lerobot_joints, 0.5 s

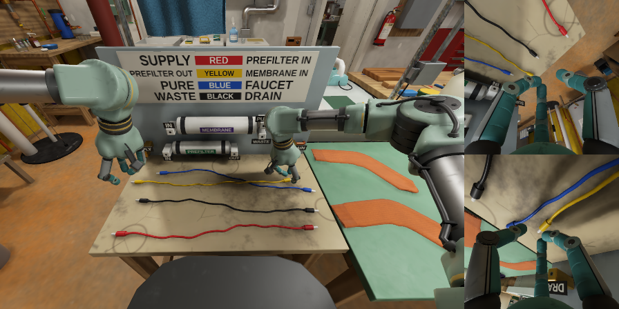R joints 100 26 -112 91 121 -106 81, 547 -204 51, 6 -31 -95, 96 28 -4, 19, tips 0 -36 147, 7 5 147, -7 5 147. L joints 123 46 -114 118 138 -114 86, 438 284 181, 6 27 -96, -95 30 3, 19, tips 0 36 147, 8 -4 147, -8 -4 147. Torso joints 285. Base. Head 0 41. Camera 110 1 527, 75 0 -66, 0 -100 0
{"right_j1.pos": 99.8, "right_j2.pos": 26.1, "right_j3.pos": -111.8, "right_j4.pos": 91.1, "right_j5.pos": 120.8, "right_j6.pos": -105.7, "right_j7.pos": 80.7, "right_grip.pos": 14, "right_thumb_x.pos": 0.0, "right_thumb_y.pos": -35.7, "right_thumb_z.pos": 146.8, "right_index_x.pos": 7.4, "right_index_y.pos": 4.6, "right_index_z.pos": 146.7, "right_middle_x.pos": -7.4, "right_middle_y.pos": 4.6, "right_middle_z.pos": 146.7, "left_j1.pos": 122.8, "left_j2.pos": 45.6, "left_j3.pos": -114.5, "left_j4.pos": 117.5, "left_j5.pos": 137.8, "left_j6.pos": -113.6, "left_j7.pos": 85.9, "left_grip.pos": 14, "left_thumb_x.pos": 0.0, "left_thumb_y.pos": 35.6, "left_thumb_z.pos": 147.0, "left_index_x.pos": 7.7, "left_index_y.pos": -4.3, "left_index_z.pos": 146.8, "left_middle_x.pos": -7.7, "left_middle_y.pos": -4.4, "left_middle_z.pos": 146.8, "t1.pos": 284.6, "forward.pos": 0.0, "left.pos": 0.0, "turn_left.pos": 0.0, "pan.pos": -0.1, "tilt.pos": 41.2}

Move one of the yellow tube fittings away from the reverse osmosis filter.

{"right_j1.pos": 99.8, "right_j2.pos": 24.5, "right_j3.pos": -112.3, "right_j4.pos": 90.2, "right_j5.pos": 120.8, "right_j6.pos": -106.3, "right_j7.pos": 81.2, "right_grip.pos": 13, "right_thumb_x.pos": 0.0, "right_thumb_y.pos": -35.4, "right_thumb_z.pos": 146.0, "right_index_x.pos": 7.1, "right_index_y.pos": 4.4, "right_index_z.pos": 146.4, "right_middle_x.pos": -7.1, "right_middle_y.pos": 4.4, "right_middle_z.pos": 146.4, "left_j1.pos": 122.8, "left_j2.pos": 45.6, "left_j3.pos": -114.5, "left_j4.pos": 117.6, "left_j5.pos": 137.8, "left_j6.pos": -113.6, "left_j7.pos": 85.9, "left_grip.pos": 13, "left_thumb_x.pos": 0.0, "left_thumb_y.pos": 35.7, "left_thumb_z.pos": 146.5, "left_index_x.pos": 6.5, "left_index_y.pos": -4.3, "left_index_z.pos": 146.5, "left_middle_x.pos": -6.5, "left_middle_y.pos": -4.3, "left_middle_z.pos": 146.5, "t1.pos": 284.6, "forward.pos": -0.2, "left.pos": -0.2, "turn_left.pos": 0.0, "pan.pos": 0.0, "tilt.pos": 41.2}
